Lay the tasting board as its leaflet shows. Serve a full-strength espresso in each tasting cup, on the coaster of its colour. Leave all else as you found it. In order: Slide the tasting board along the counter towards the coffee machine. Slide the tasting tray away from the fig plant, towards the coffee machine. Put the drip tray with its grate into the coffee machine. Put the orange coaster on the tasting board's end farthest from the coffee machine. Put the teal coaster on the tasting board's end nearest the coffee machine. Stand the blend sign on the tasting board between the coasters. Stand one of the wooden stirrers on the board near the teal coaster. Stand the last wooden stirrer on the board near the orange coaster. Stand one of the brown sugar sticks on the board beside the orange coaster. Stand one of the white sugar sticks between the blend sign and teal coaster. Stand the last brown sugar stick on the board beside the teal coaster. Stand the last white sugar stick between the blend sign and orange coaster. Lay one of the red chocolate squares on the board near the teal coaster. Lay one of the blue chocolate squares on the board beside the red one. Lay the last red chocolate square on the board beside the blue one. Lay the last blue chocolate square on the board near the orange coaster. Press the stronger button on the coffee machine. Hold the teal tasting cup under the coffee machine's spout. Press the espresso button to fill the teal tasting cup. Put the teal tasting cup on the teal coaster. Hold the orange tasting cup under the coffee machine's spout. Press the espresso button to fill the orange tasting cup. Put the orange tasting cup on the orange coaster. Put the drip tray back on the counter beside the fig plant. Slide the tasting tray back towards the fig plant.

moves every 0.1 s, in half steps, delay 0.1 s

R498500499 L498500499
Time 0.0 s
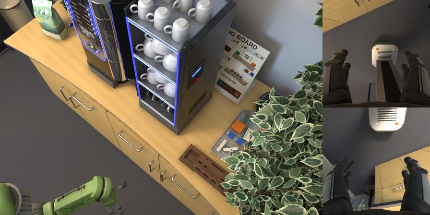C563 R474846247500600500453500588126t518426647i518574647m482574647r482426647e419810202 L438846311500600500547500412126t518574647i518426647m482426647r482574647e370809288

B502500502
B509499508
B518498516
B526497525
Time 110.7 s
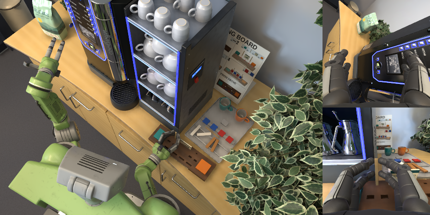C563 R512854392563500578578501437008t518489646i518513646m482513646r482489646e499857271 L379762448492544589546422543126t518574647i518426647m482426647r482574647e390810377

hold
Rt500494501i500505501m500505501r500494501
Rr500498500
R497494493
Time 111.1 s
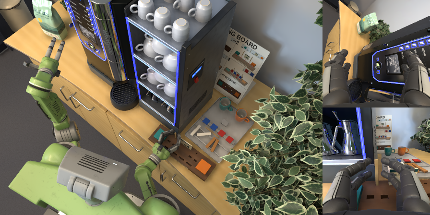C563 R512854392563499578578501437023t518481647i518519646m482520647r482481647e499857271 L379762448492544589546422543126t518574647i518426647m482426647r482574647e390810377

R489486483
R485480476
R481476471
R482478475
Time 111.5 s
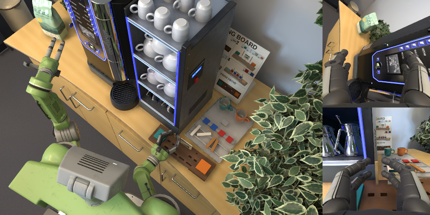C563 R509850388563500578578501437024t518480647i518520647m482520647r482481647e501856269 L379762448492544589546422543126t518574647i518426647m482426647r482574647e390810377

hold
hold
hold
R515492490493500505500t500496500i500503500m500503500r500496500
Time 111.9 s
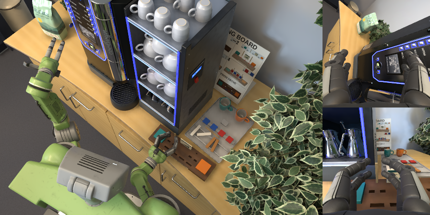C563 R508849387563500578578501437024t518480647i518520647m482520647r482481647e501856268 L379762448492544589546422543126t518574647i518426647m482426647r482574647e390810377

R532484482489502511500t500491500i500509500m500509500r500491500
R547478472482502515500t500486500i500514500m500514500r500486500
R558474467479502519500t500484500i500517500m500517500r500483500
R566474471474502522500t500483500i500518500m500518500r500482500
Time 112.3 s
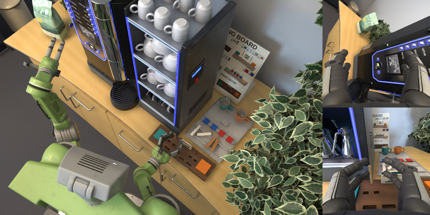C563 R515846383563513577577501437046t518469647i518530647m482530647r482470647e501853262 L379762448492544589546422543126t518574647i518426647m482426647r482574647e390810377

R571478478472502523500t500483500i500518500m500518500r500482500
R570486493471502524500t500483500i500518500m500518500r500482500
R570498510471502526500
R569510530471502526500
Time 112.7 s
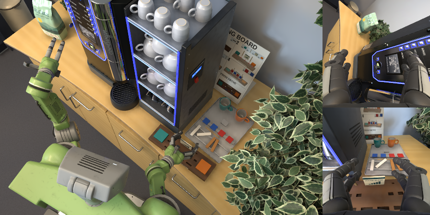C563 R530843380559539571576501435090t518447647i518552647m482553647r482448647e494849267 L379762448492544589546422543126t518574647i518426647m482426647r482574647e390810377

R569520540471502526500
R568524549469502525500
R568526551469502525500
R567528554471502526500
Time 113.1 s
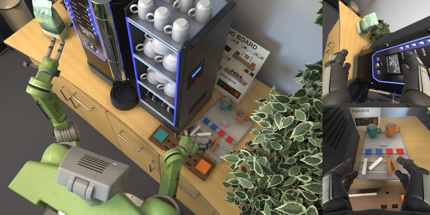C563 R547849391549566556575501434097t518444647i518556647m482556647r482444647e497846291 L379762448492544589546422543126t518574647i518426647m482426647r482574647e390810377

R567528552471502526500
R561524548472502523500
R554522542475502520500
R545518534480502516500
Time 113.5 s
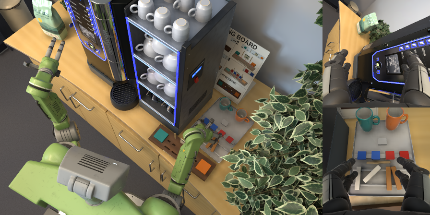C563 R560855401536584541574500433097t518444647i518556647m482556647r482444647e508837312 L379762448492544589546422543126t518574647i518426647m482426647r482574647e390810377

R533514524485502512500
R518508513
R505502502499500503500
hold
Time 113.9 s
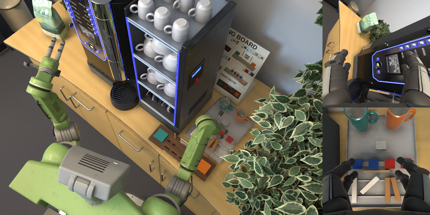C563 R564858405532588535574500432097t518444647i518556647m482556647r482444647e513833319 L379762448492544589546422543126t518574647i518426647m482426647r482574647e390810376

hold
R499514498499502498500
R499530498
R499534498
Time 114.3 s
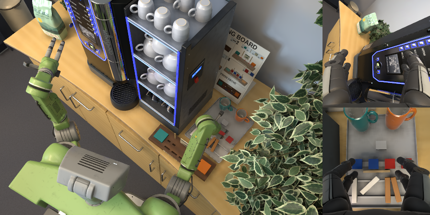C563 R564860404532588534573500432097t518444647i518556647m482556647r482444647e512834319 L379762448492544589546422543126t518574647i518426647m482426647r482574647e390810376

R499530498502502499500
R501522497
R501514497
R501508497
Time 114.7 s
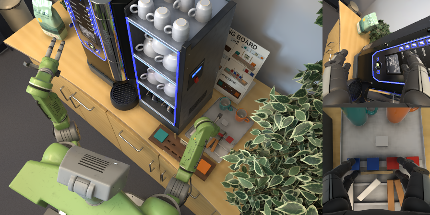C563 R564865405533588534573500431097t518444647i518556647m482556647r482444647e512836318 L379762448492544589546422543126t518574647i518426647m482426647r482574647e390810376

hold
hold
hold
Rt500506500i500496500m500496500r500505500
hold
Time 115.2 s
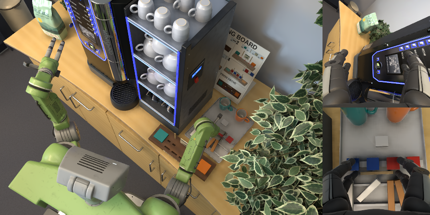C563 R564866405533588534573500431095t518445647i518555647m482557647r482444647e512836318 L379762448492544589546422543126t518574647i518426647m482426647r482574647e390810377

Ri500496500
Ri500496500m500495500r500505500
Rm500495500
Rm500495500
Ri500495500m500494501r500507501
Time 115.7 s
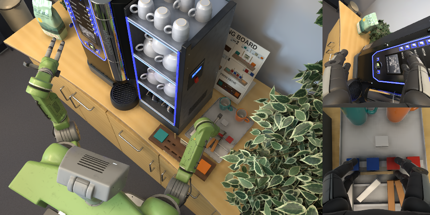C563 R564866405533588534573500431085t518449647i518550647m482554646r482446646e512836318 L379762448492544589546422543126t518574647i518426647m482426647r482574647e390810377

Rt500505500i500490500m500488501r500513501
Rt500509499i500485499m500483500r500518500
Rt500509500m500484500r500516500
R501504497t500496500i500509500m500503500r500496500
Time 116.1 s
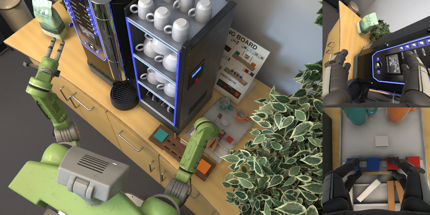C563 R564865405533588534573500431063t518457647i518536646m482544646r482456646e512836318 L379762448492544589546422543126t518574647i518426647m482426647r482574647e390810377

R501498497m500507500r500492500
R501492497m500508500r500491500
R501486497m500507500
R499480496m500502500r500499500
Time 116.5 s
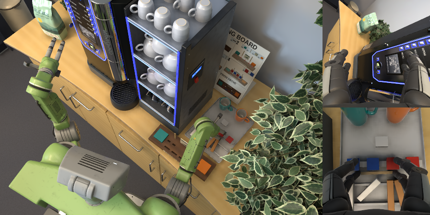C563 R564864405533588534573500431083t518451647i518549647m482551647r482448646e512836318 L379762448492544589546422543126t518574647i518426647m482426647r482574647e390810377

R499480496m500499500r500502500
R501480497
R501482497
R501486497m500499500
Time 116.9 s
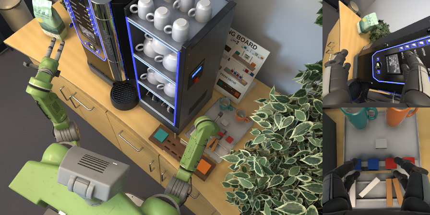C563 R564860404533588534573500431083t518450647i518549647m482551647r482450646e512834319 L379762448492544589546422543126t518574647i518426647m482426647r482574647e390810376

L501498497
hold
hold
R489508511501500504500
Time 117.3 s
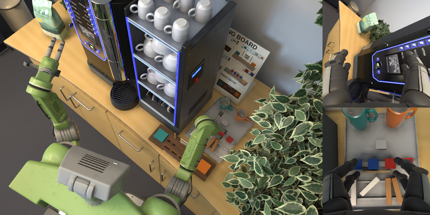C563 R564859405533588534573500431083t518450647i518549647m482550647r482450646e512834319 L379762448492544589546422543126t518574647i518426647m482426647r482574647e390809377

R480516520500500506500
R482520520
R490518512501500504500
R495518504
